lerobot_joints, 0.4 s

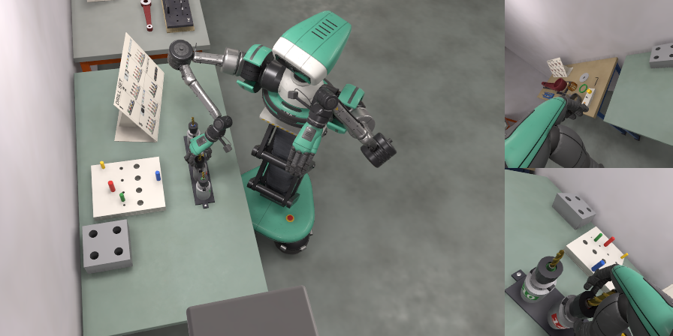R joints 119 64 -125 136 -125 88 -67, 402 -245 141, -1 0 -100, 78 -63 0, 51, tips 15 14 125, 24 80 126, 6 80 126, -10 40 66, -22 39 59. L joints 120 38 -59 92 82 -115 50, 437 154 539, 0 0 -100, -100 0 0, 96, tips 15 12 123, 21 -106 124, 4 -106 125, -13 -107 122, -28 -104 102. Torso joints 314. Base. Camera 1299 337 1834, -49 -19 -85, -47 88 8
{"right_j1.pos": 119.2, "right_j2.pos": 64.2, "right_j3.pos": -124.8, "right_j4.pos": 135.8, "right_j5.pos": -125.0, "right_j6.pos": 87.7, "right_j7.pos": -67.4, "right_grip.pos": 53, "right_thumb_x.pos": 15.1, "right_thumb_y.pos": 13.9, "right_thumb_z.pos": 124.7, "right_index_x.pos": 23.8, "right_index_y.pos": 79.6, "right_index_z.pos": 125.9, "right_middle_x.pos": 6.0, "right_middle_y.pos": 79.8, "right_middle_z.pos": 125.7, "right_ring_x.pos": -10.2, "right_ring_y.pos": 40.2, "right_ring_z.pos": 65.7, "right_little_x.pos": -21.6, "right_little_y.pos": 38.9, "right_little_z.pos": 59.4, "left_j1.pos": 119.7, "left_j2.pos": 37.8, "left_j3.pos": -58.7, "left_j4.pos": 91.9, "left_j5.pos": 81.7, "left_j6.pos": -114.5, "left_j7.pos": 50.1, "left_grip.pos": 100, "left_thumb_x.pos": 15.0, "left_thumb_y.pos": 12.0, "left_thumb_z.pos": 123.1, "left_index_x.pos": 21.1, "left_index_y.pos": -105.7, "left_index_z.pos": 124.2, "left_middle_x.pos": 4.0, "left_middle_y.pos": -106.2, "left_middle_z.pos": 125.3, "left_ring_x.pos": -12.5, "left_ring_y.pos": -106.9, "left_ring_z.pos": 121.5, "left_little_x.pos": -28.1, "left_little_y.pos": -104.4, "left_little_z.pos": 102.2, "t1.pos": 313.6, "forward.pos": 0.0, "left.pos": 0.0, "turn_left.pos": 0.0}

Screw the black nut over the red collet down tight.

{"right_j1.pos": 119.9, "right_j2.pos": 85.8, "right_j3.pos": -124.8, "right_j4.pos": 137.4, "right_j5.pos": -124.1, "right_j6.pos": 58.3, "right_j7.pos": -126.2, "right_grip.pos": 53, "right_thumb_x.pos": 15.1, "right_thumb_y.pos": 13.6, "right_thumb_z.pos": 124.7, "right_index_x.pos": 23.8, "right_index_y.pos": 80.0, "right_index_z.pos": 125.9, "right_middle_x.pos": 6.0, "right_middle_y.pos": 79.9, "right_middle_z.pos": 125.6, "right_ring_x.pos": -10.2, "right_ring_y.pos": 40.2, "right_ring_z.pos": 65.8, "right_little_x.pos": -21.4, "right_little_y.pos": 38.9, "right_little_z.pos": 59.5, "left_j1.pos": 119.8, "left_j2.pos": 37.8, "left_j3.pos": -58.7, "left_j4.pos": 91.8, "left_j5.pos": 81.7, "left_j6.pos": -114.6, "left_j7.pos": 49.9, "left_grip.pos": 100, "left_thumb_x.pos": 15.0, "left_thumb_y.pos": 12.0, "left_thumb_z.pos": 123.1, "left_index_x.pos": 21.1, "left_index_y.pos": -105.7, "left_index_z.pos": 124.2, "left_middle_x.pos": 4.0, "left_middle_y.pos": -106.2, "left_middle_z.pos": 125.3, "left_ring_x.pos": -12.5, "left_ring_y.pos": -106.9, "left_ring_z.pos": 121.5, "left_little_x.pos": -28.1, "left_little_y.pos": -104.4, "left_little_z.pos": 102.2, "t1.pos": 312.8, "forward.pos": 0.0, "left.pos": 0.1, "turn_left.pos": 0.0}
